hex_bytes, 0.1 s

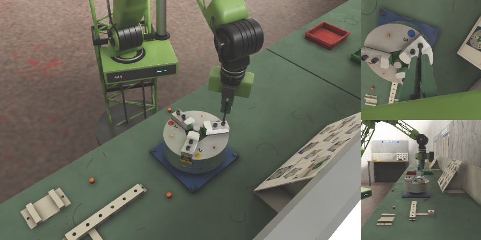R 147 648 662, 0 100 0, 96 0 -27, 5. Base. Camera 838, 2 72 70, 100 -2 0

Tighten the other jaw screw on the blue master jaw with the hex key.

7FB80080A800800800FFF800800800
